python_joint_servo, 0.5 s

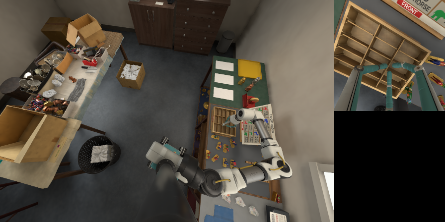R joints 80 56 -96 80 -93 74 7, 555 -335 76, -2 1 -100, -96 -30 2, 18, tips 0 -13 199, 14 8 200, -14 8 200. Torso joints 392. Base. Head 30 69. Camera 41 18 1132, 31 19 -93, 50 -87 -1
arm.servo_j([1.396, 0.983, -1.682, 1.394, -1.621, 1.297, 0.122])
arm.gripper.move(0.018)
arm.move_thumb(0.000, -0.013, 0.199)
arm.move_index(0.014, 0.008, 0.200)
arm.move_middle(-0.014, 0.008, 0.200)
torso.move(0.392)
base.move(0.000, 0.000, 0.000)
head.move(0.522, 1.200)

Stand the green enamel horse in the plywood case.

arm.servo_j([1.575, 1.027, -1.645, 1.465, -1.549, 1.496, 0.136])
arm.gripper.move(0.016)
arm.move_index(0.012, 0.007, 0.200)
arm.move_middle(-0.012, 0.007, 0.200)
torso.move(0.394)
